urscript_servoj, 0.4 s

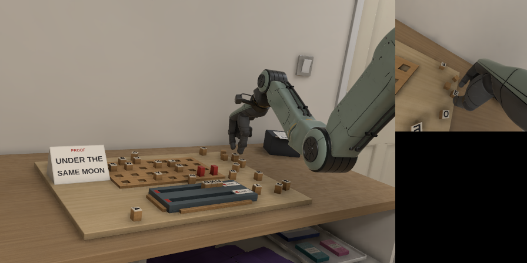R joints 22 31 84 2 -78 -4, 730 -227 66, 0 0 -100, 95 -30 0, 16, tips 20 31 149, 21 81 151, 8 53 90, -13 48 80. Torso joints 661. Camera -211 729 398, 75 -62 -22, -61 -78 12
servoj([0.3755, 0.5378, 1.4688, 0.0413, -1.3604, -0.0621])
rq_move(219)
set_thumb([0.020, 0.031, 0.149])
set_index([0.021, 0.081, 0.151])
set_middle([0.008, 0.053, 0.090])
set_ring([-0.013, 0.048, 0.080])
set_torso([0.661])

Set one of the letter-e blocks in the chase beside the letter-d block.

servoj([0.3776, 0.5292, 1.4335, 0.0432, -1.3167, -0.0661])
rq_move(243)
set_thumb([0.020, 0.039, 0.149])
set_index([0.021, 0.072, 0.151])
set_ring([-0.013, 0.048, 0.079])
